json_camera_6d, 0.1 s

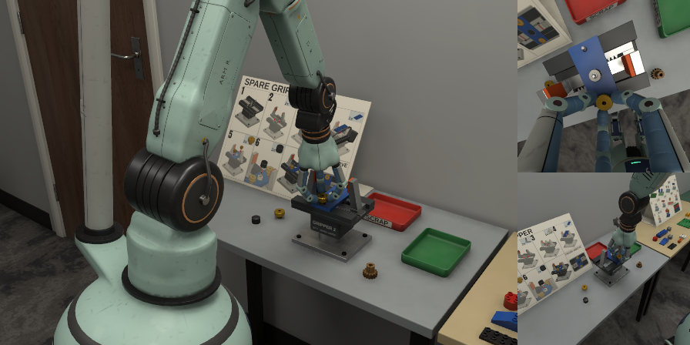R 141 48 1327, 14 82 56, 0 56 -83, 24, tips 0 -20 147, 17 11 146, -18 8 146. Base. Camera 1562, -3 -90 -44
{"arm": {"position": [0.141, 0.048, 1.327], "rotation": [0.990, -0.116, -0.077, 0.002, 0.562, -0.827], "gripper": 0.024, "thumb": [0.000, -0.020, 0.147], "index": [0.017, 0.011, 0.146], "middle": [-0.018, 0.008, 0.146]}, "base": [0.000, 0.000, 0.000]}

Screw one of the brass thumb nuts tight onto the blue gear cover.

{"arm": {"position": [0.141, 0.045, 1.325], "rotation": [0.861, -0.379, 0.339, 0.487, 0.426, -0.762], "gripper": 0.029, "thumb": [0.000, -0.023, 0.146], "index": [0.019, 0.011, 0.146], "middle": [-0.019, 0.010, 0.146]}, "base": [0.000, 0.000, 0.000]}
